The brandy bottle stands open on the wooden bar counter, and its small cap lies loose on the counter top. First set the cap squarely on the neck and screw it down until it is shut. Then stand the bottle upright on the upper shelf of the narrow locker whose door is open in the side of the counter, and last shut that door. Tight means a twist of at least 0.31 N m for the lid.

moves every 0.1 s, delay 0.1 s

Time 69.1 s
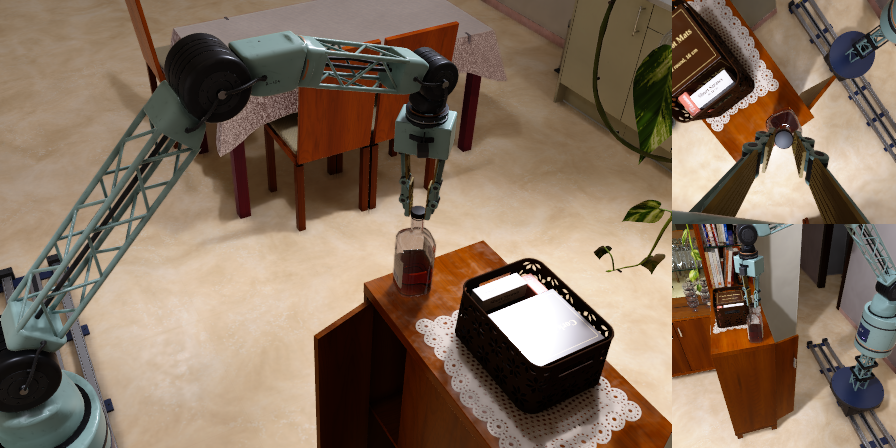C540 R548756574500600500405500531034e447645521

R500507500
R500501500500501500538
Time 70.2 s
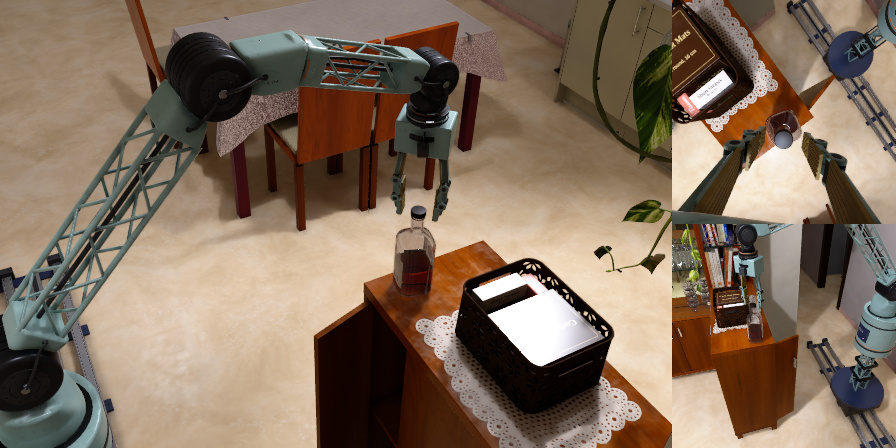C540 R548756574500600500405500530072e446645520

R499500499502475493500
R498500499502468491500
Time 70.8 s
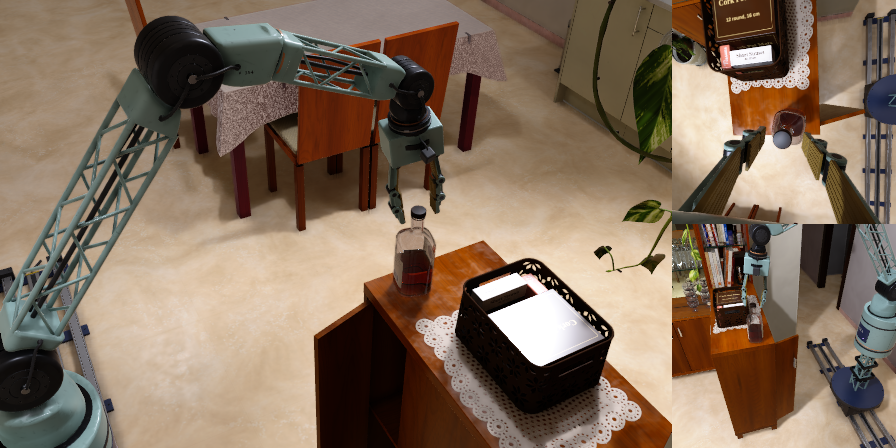C540 R547756573516598508407518468072e435634514

R498502499496465484500
R498503499495465484500
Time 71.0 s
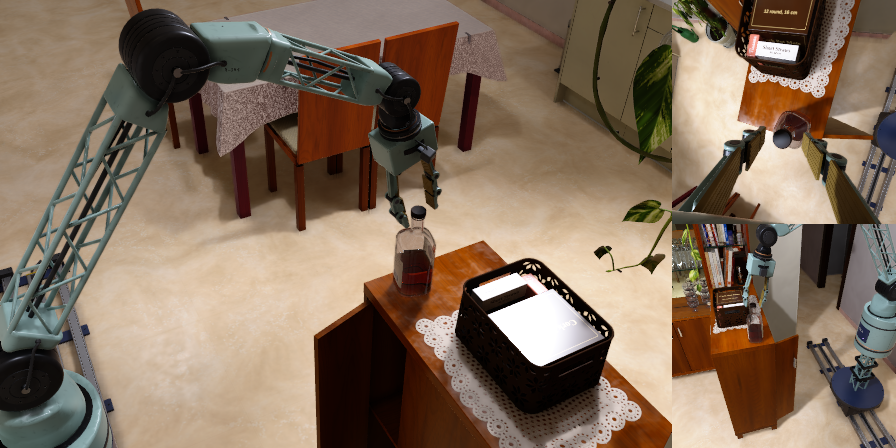C540 R547757573524596513422527443072e430630512

R499505499494466484500
R500506499492467483500
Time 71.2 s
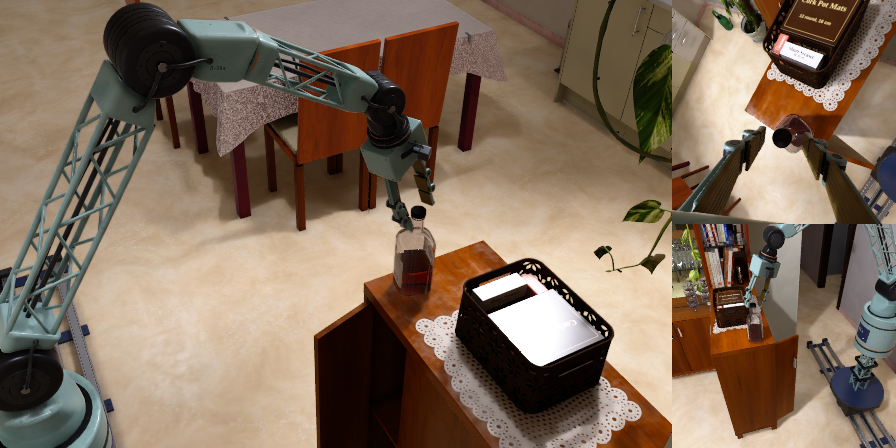C540 R546757573532593516444533424072e425627509

R499506500491468482500
R498506500491469481500
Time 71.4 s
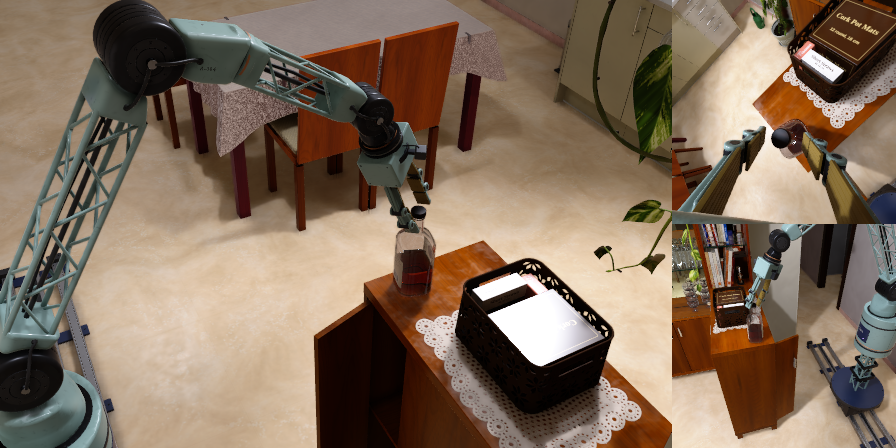C540 R546759573539590520469533411072e422625508

R499507499490471480500
R500508499490475481500
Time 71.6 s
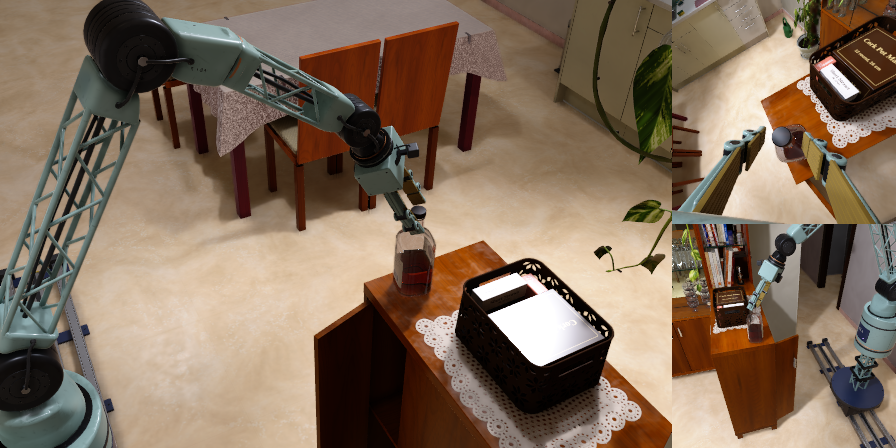C540 R546760573546585524496529405072e419623506

R500508500491480484500
R500508500492482485500
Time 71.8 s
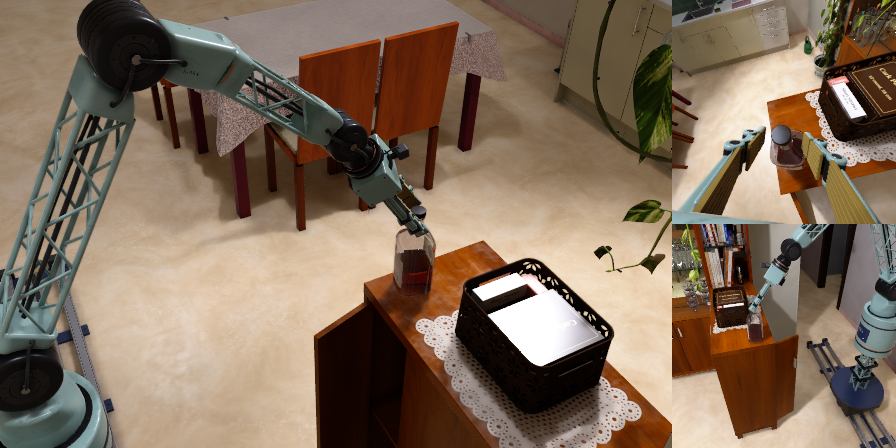C540 R546762573555579528523519404072e418622506

R500508500494485485500
R500508500495488485500
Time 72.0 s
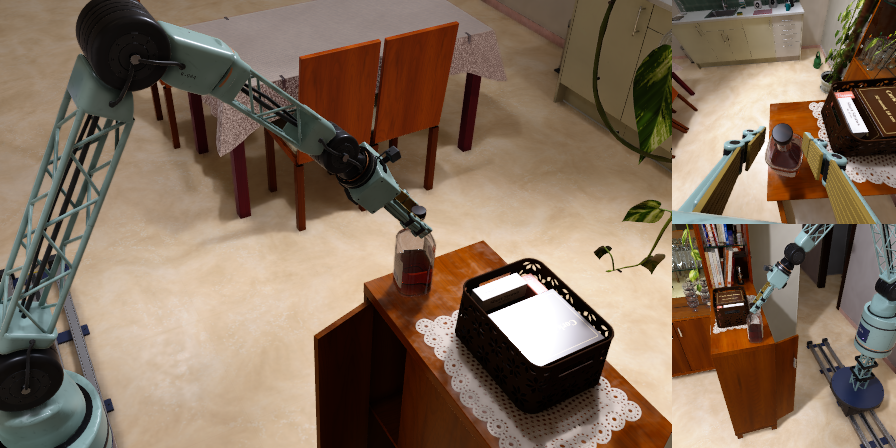C540 R546764573560574531537510408072e418622505

R501508499497492487500
R500508500500496490500
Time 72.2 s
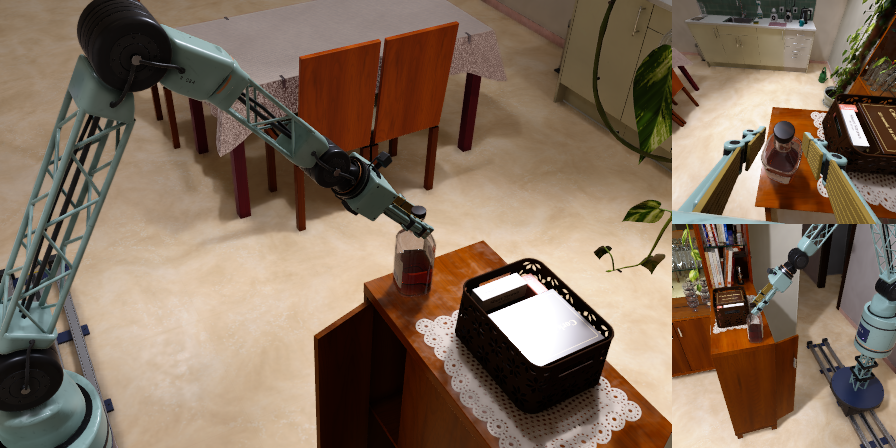C540 R546765573565568534545502411072e419623506

R501506500502499494500
R500504500502500497500
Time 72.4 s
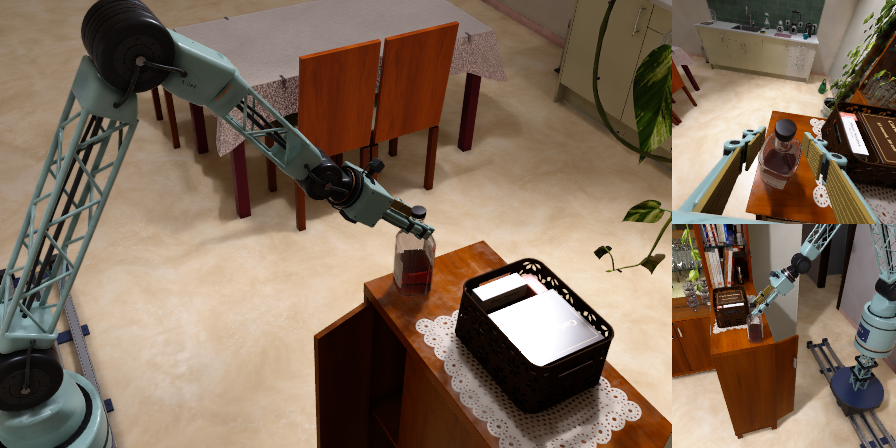C540 R546767573567565536547500412072e420623506

R500502500501500498500
hold
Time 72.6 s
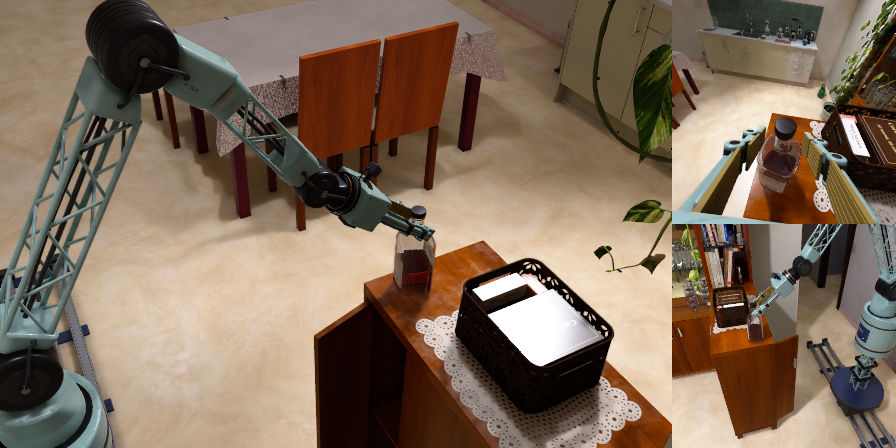C540 R546767573569562537547500412072e421624507

hold
hold
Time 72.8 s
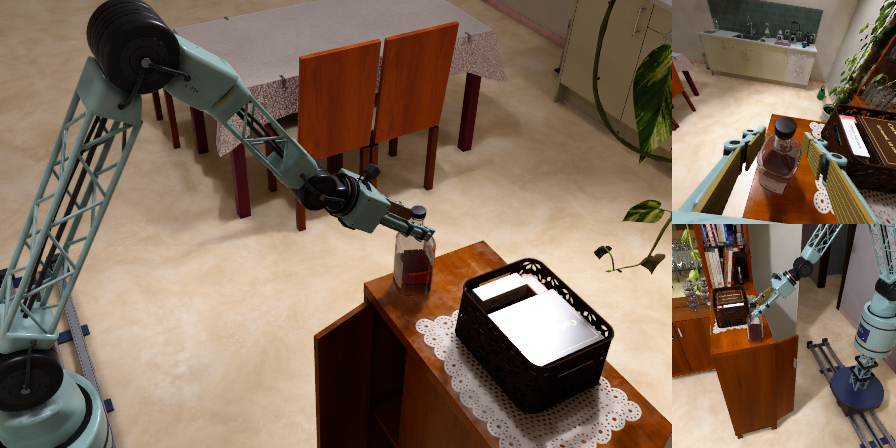C540 R546768573570561537547500412072e421624507

R500500500500500501460
R500500500500500500460
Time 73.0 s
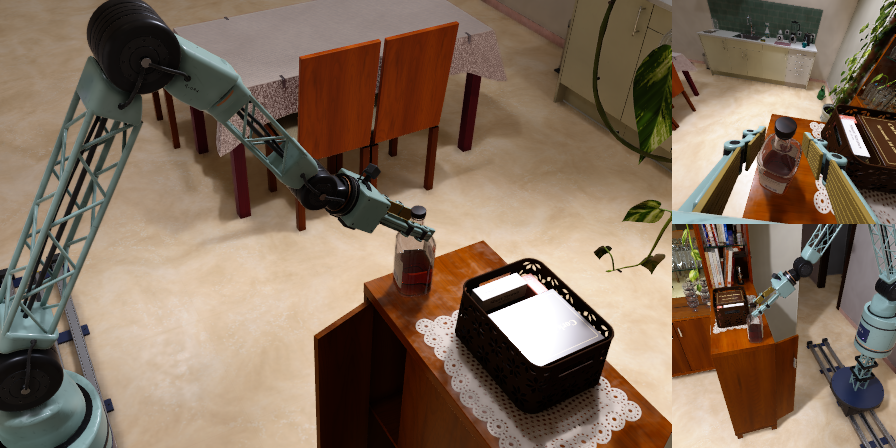C540 R546768573570561537547500412072e421624507

R500500500500500500460
R499500500500500500460
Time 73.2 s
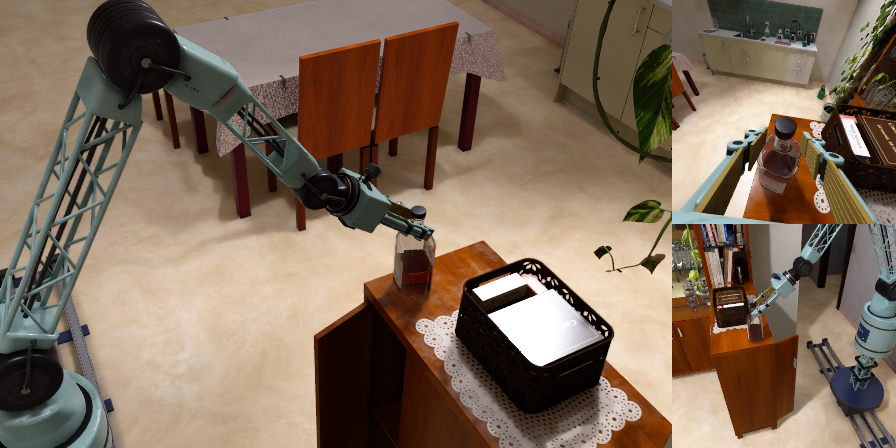C540 R546768573570561537547500412059e421624507

R500500500500500500460
R500500500500500500469
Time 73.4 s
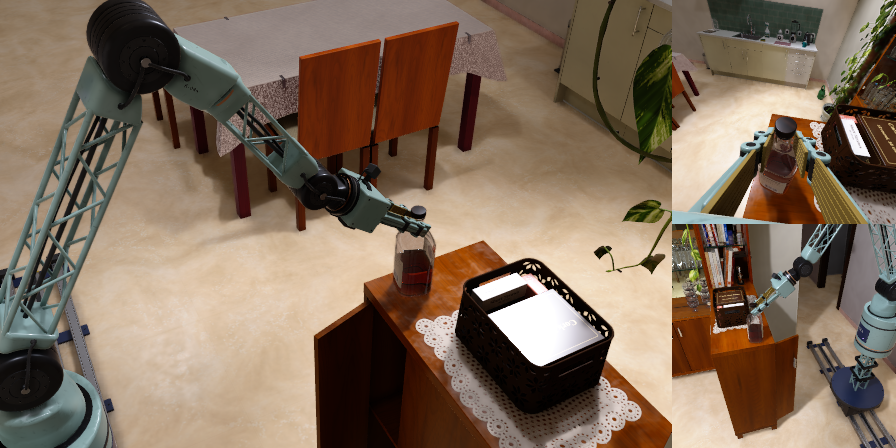C540 R546768573570561537547500412031e421624507

hold
hold
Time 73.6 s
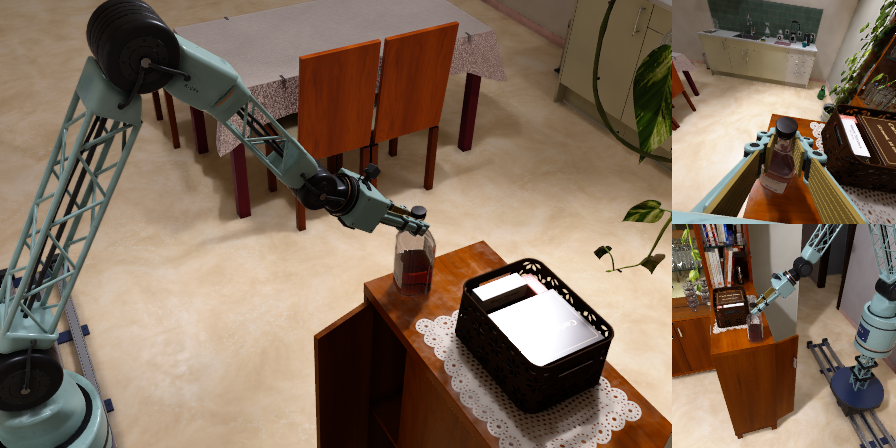C540 R546767573570561537547500412029e421624507

hold
hold
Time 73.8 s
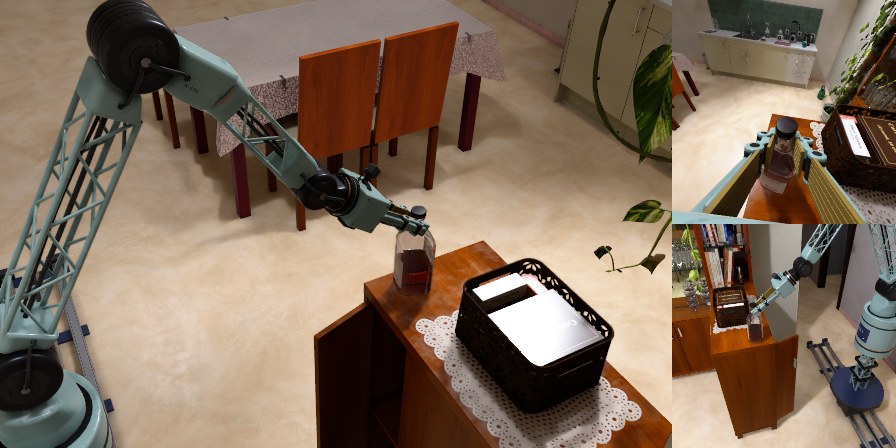C540 R546767573570561537547500412029e421624507

R499491499
R498483497501500499500
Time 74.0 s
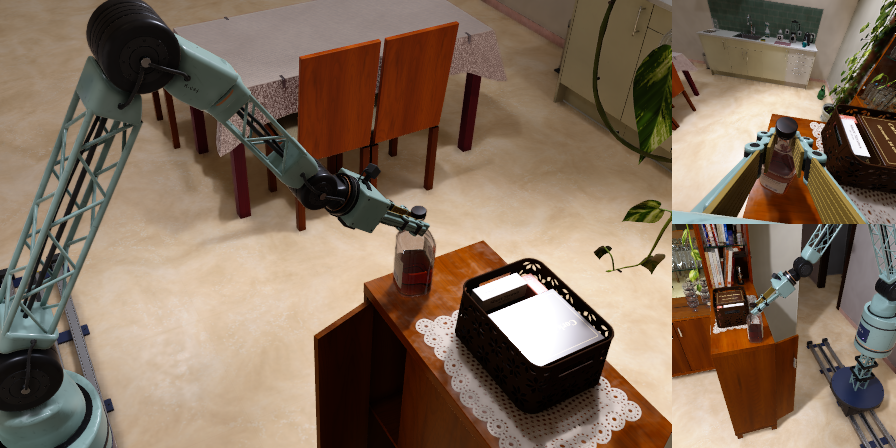C540 R546767573570561537547500412029e421624507

R494479492501501498500
R487482485501501497500
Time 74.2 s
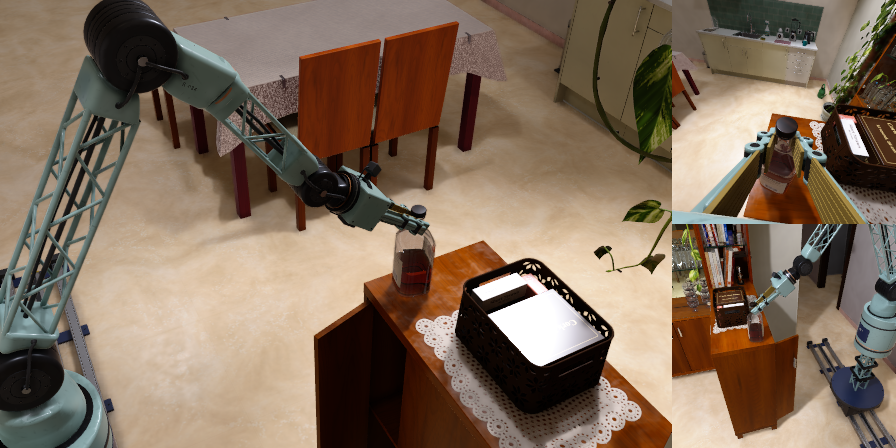C540 R545764572570562537547500412029e417622505

R479490476
R474494467501501500500
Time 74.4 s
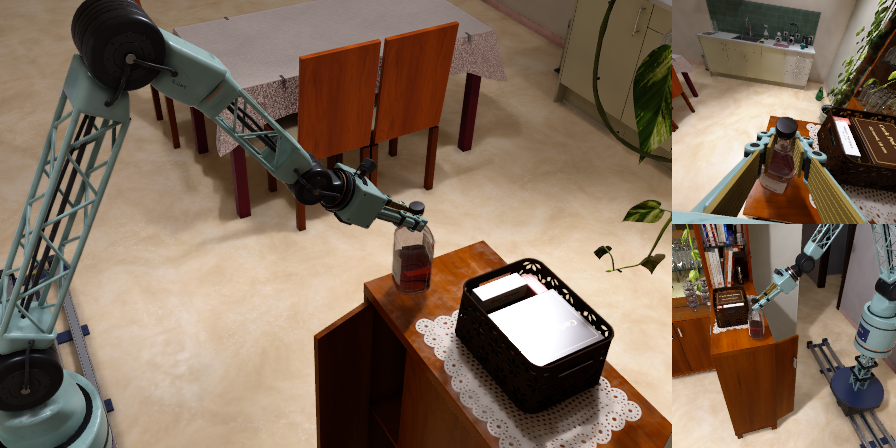C540 R543762570571560536546499411029e415621504

R470496460
R468496458
